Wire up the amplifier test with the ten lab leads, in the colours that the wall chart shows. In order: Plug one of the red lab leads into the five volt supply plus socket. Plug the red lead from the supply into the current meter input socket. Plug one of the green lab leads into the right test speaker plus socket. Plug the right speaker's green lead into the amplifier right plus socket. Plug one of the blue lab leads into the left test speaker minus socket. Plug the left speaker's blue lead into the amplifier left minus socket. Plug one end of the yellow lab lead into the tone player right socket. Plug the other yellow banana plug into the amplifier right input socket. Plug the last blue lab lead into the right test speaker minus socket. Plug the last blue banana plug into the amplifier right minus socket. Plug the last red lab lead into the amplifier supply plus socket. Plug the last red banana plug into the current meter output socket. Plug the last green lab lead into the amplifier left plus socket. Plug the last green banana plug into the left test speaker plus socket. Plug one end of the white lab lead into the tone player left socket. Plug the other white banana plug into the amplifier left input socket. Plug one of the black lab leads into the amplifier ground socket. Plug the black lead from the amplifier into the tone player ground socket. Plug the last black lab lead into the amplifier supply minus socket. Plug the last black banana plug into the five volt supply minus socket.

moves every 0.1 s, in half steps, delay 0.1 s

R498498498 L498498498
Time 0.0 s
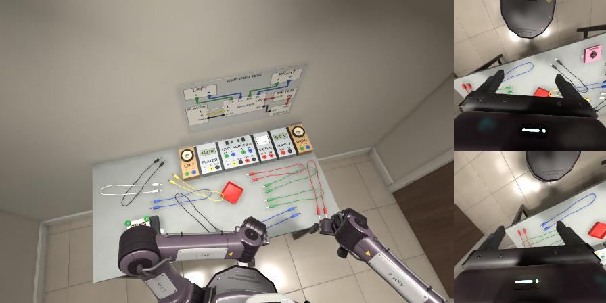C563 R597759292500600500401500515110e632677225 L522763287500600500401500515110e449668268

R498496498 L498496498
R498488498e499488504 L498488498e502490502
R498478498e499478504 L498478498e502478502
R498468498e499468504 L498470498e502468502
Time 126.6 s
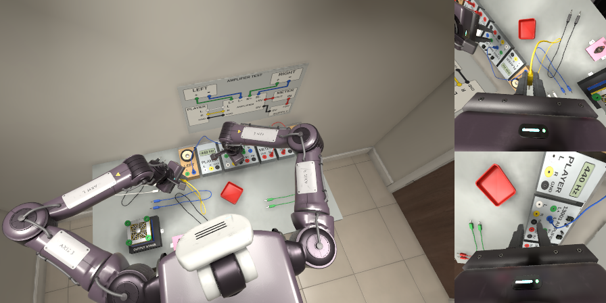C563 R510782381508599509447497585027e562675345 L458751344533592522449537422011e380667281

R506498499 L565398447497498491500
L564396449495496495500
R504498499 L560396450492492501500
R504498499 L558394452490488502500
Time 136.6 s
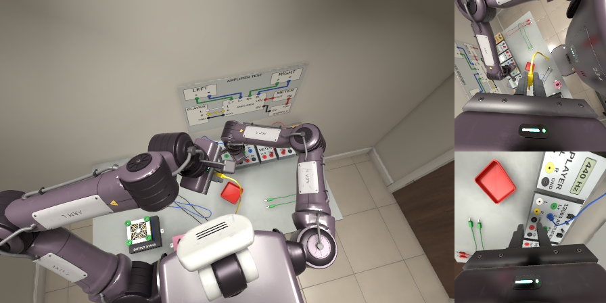C563 R512782382508599509447497585027e563674345 L498657312539591514469527409011e404622274

hold
hold
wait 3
R508498499 L504502499498500500500
R518498501 L510504500494498499500
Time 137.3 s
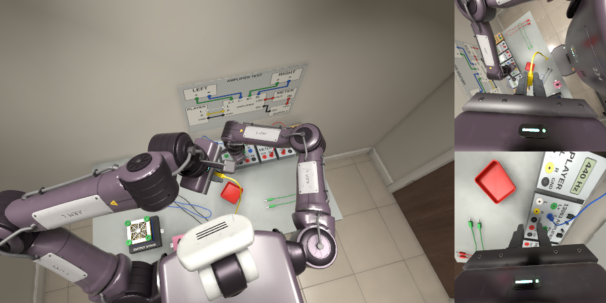C563 R512782382508599509447497585027e563674345 L498657312539591514469527409011e404622274

R530500504 L518506501490498500500
R542500506 L526506504488498502500
R551498510 L529506506486498502500e532486515
R555498510 L529508506484496502500e535482507
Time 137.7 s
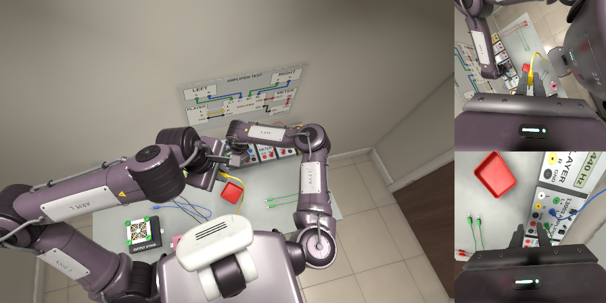C563 R518782383508599509447497585027e567674344 L501659313538592508470521407011e408621278

R551498508 L525506506486496502500
R545496507 L521504505488498502500
R543496509 L520504503486498502500
R543496509 L519506505483496504500
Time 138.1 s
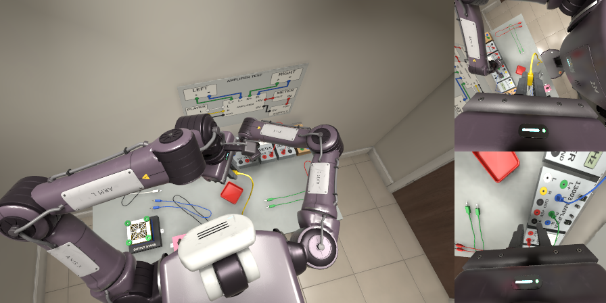C563 R530782385508599509447497585027e575673342 L507660315536593498472509405011e415618280

R545498509 L521506505483496504500
R549498509 L526506504486498502500
R553498508 L528506504484498502500
R553496508 L527506506483496504500
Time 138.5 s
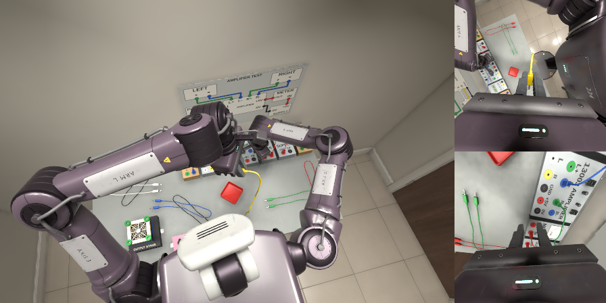C563 R540781388508599509447497585027e582672340 L512662316534593487474496404011e423617284

R549496509 L523504506485496504500
R543496509 L520502503488498502500
R534496505 L514502502490498500500
R524496504 L508500501492498501500
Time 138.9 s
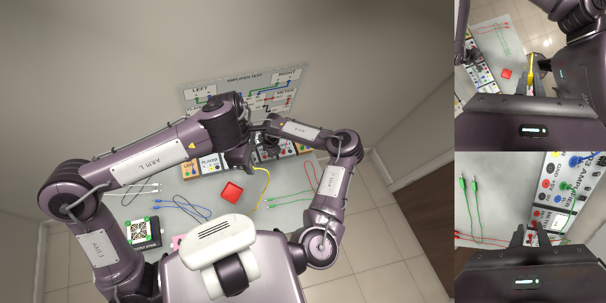C563 R552781390508599509447497585027e588671337 L518663318531592477476484404011e433616287

R514496500 L504500501494498501500
R508496499
R504498499 L499500496498500500500
hold
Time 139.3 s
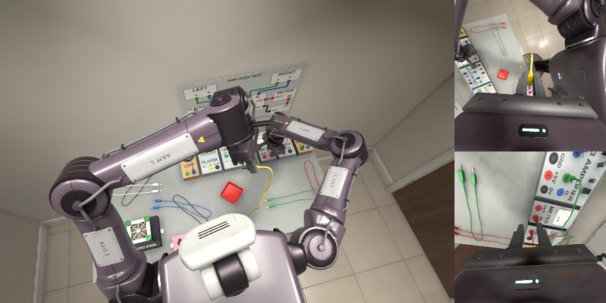C563 R556781391508599509447497585027e590671336 L520663319531591473478479405011e436616288

hold
hold
hold
hold
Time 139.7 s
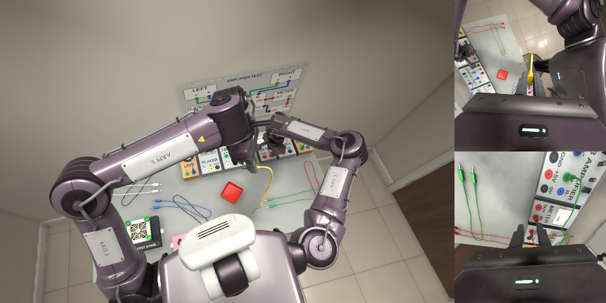C563 R556781391508599509447497585027e590671336 L520663319531591472478479405011e436616288

R497496495
L497498493
hold
hold
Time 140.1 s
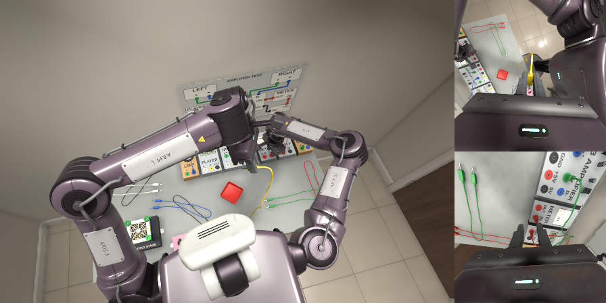C563 R556781391508599509447497585027e590671336 L520663319531591472478479405011e436616288

hold
hold
hold
R497500491 L491516495
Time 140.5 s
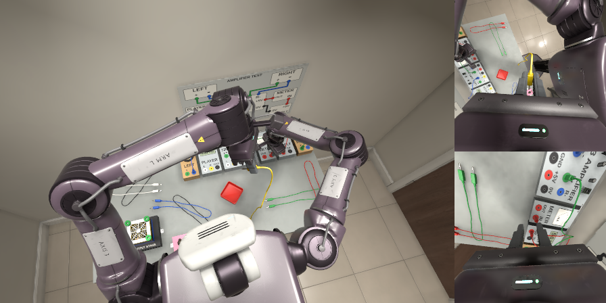C563 R556781391508599509447497585027e590671336 L520663319531591472478479405011e436616288

R492502483500500498500 L481534493
R486504472 L469556489498500498500
R482506461501502496500 L457576488497498495500
R479508450 L446592484497498495500
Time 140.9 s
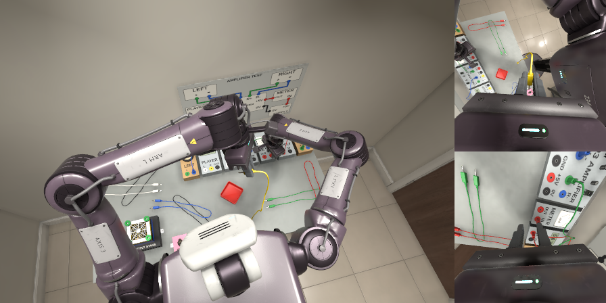C563 R554781388508599509447497585027e591671336 L517670318531591472477478405011e429620292

R474510442501500496500e502516500 L440602479497498495500
R473510435501502494500e500522502 L441606475497498495500
R474510431499502494500e495514503 L439604473
R473510427499502494500e482508509 L438602470498498498500
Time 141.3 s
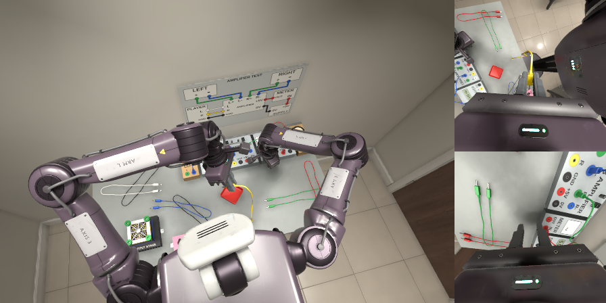C563 R549784376512599509448499586027e592673336 L504693315535589470478476405011e410636298

R471512425499502494500 L434600468497498495500
R469514423499502494500 L430598465497498495500
R466514420499502494500 L431596463497498495500
R466516416501502494500 L431594459497498495500
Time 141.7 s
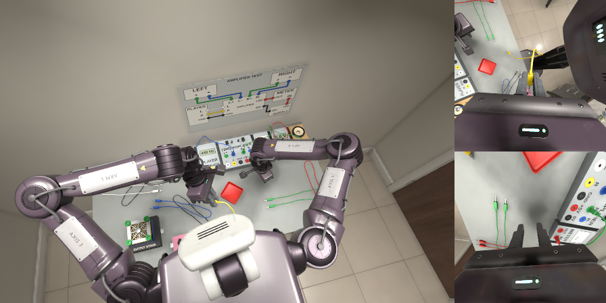C563 R543787360517598508450501586027e589676337 L490716309538587468479475406011e395650294

R468516416 L430592455496498497500
R468518416501500496500 L430590453496498497500e451544446
R468518418501500496500 L431588449497498495500e455542437
R469520423503500496500e437526515 L431586445497498495500
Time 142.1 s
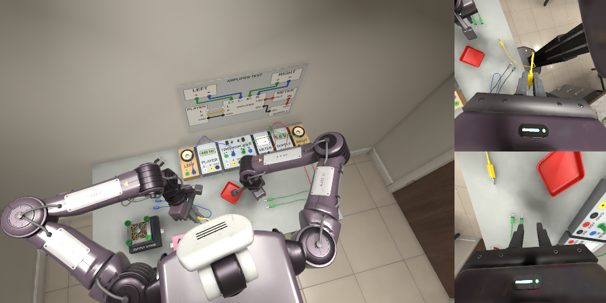C563 R535791342520598509451503587027e580680341 L475736299542584466480473406011e382662283

R471522425505502497500e435526515 L432584443496498497500
R474524429504502499500e434528508 L432584441496498497500
R477526436504500499500e439536503 L433584437496500497500
R480526444504500499500 L437582434497500495500e485546423
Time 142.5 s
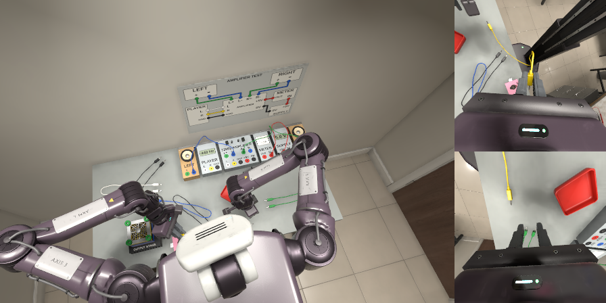C563 R528796326523597511451501587027e566686344 L459756287546582465480471407011e373672267

R485528451502500498500 L441580434497498495500e491540424
R489526464503500496500 L446572439496498497500e497530439
R492524473503500496500 L455562447
R497518481502500498500 L468548457498500498500
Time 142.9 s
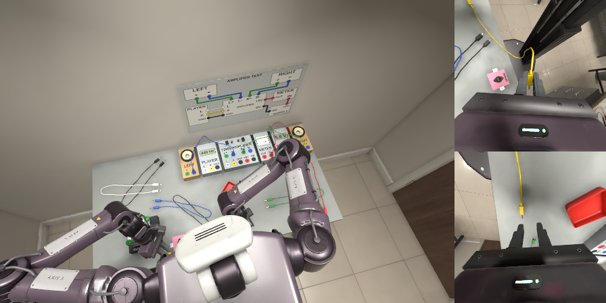C563 R524802315525596514451500587027e555695343 L445774273549579463480469407011e371681250

R501514490 L478534468498498498500
R503510494 L487522480
R501506496 L494514489
R501502496500500498500 L497506493
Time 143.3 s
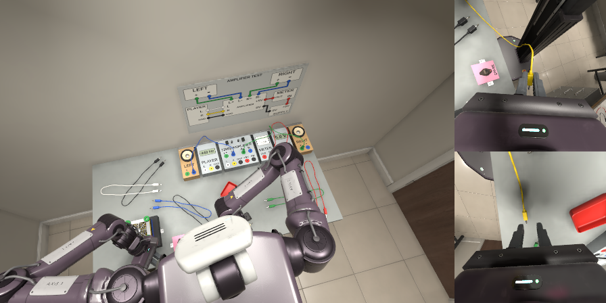C563 R523805313526596515451500587027e551698342 L439782266551578462481468407011e371682244

L499502496
hold
hold
hold
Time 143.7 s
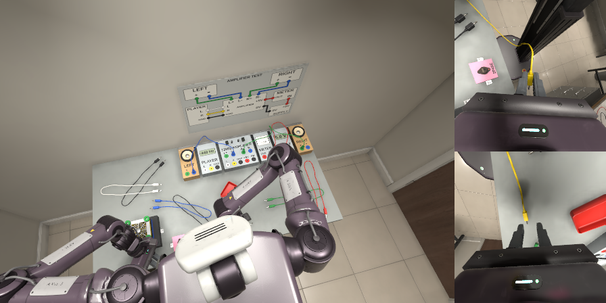C563 R523806312527595515451500587027e550699342 L438784265551578462481468407011e371682244

hold
hold
R504500501 L506498501
R506500501 L508498501
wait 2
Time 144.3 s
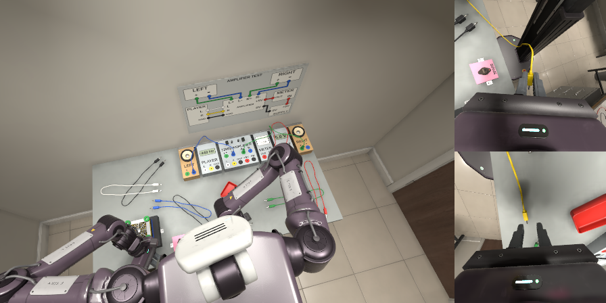C563 R523806312527595515451500587027e551699342 L439783266550578462481468407011e371682245

hold
R507514493502500498500
R514532490505500495500
R514546490505498493500
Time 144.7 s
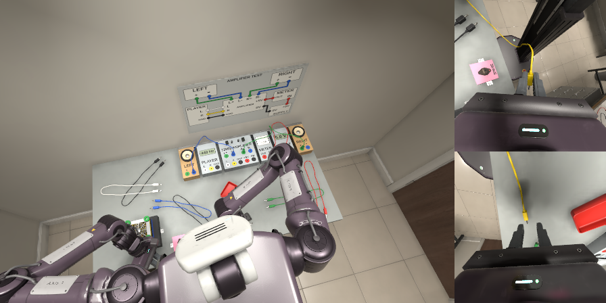C563 R524807312527595515451500587027e550700342 L439783266550578462481468407011e371682245

R511550492503498494500
R509542495
R505530497502500500500 L502498498
R504518499
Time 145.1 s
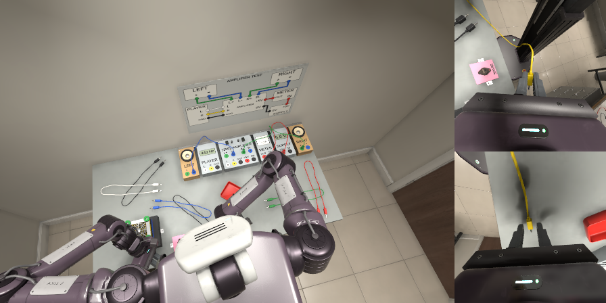C563 R526817311531593518451500587027e546707339 L439783266550578462481468407011e371682245

R502510498500500500500
R500504498
hold
hold
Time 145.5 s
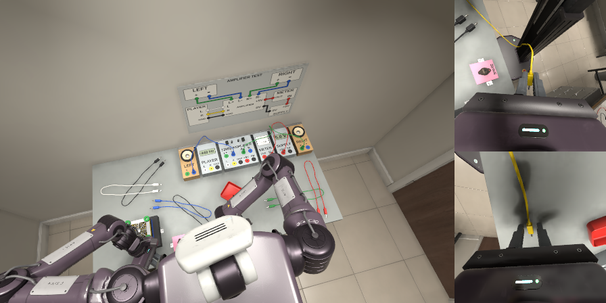C563 R526820311532593518451500587027e546709338 L439783266550578462481468407011e371682245

R500502498500500502473
hold
hold
hold
hold
